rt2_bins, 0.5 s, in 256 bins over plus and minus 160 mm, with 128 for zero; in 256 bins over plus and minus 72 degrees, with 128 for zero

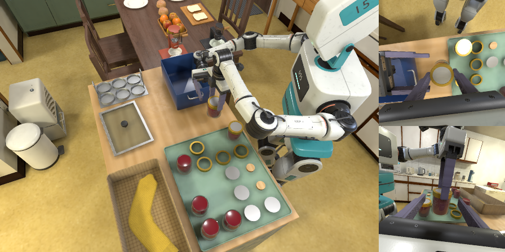R 504 -11 184, -31 95 -8, 95 31 0, 104. L 487 38 198, 1 0 -100, -46 89 -1, 73. Base. Camera 553 795 1068, 4 -57 -82, -100 -8 0

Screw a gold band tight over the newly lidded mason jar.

0 128 128 128 128 128 128 47 113 198 70 127 128 209 122 128 128 128
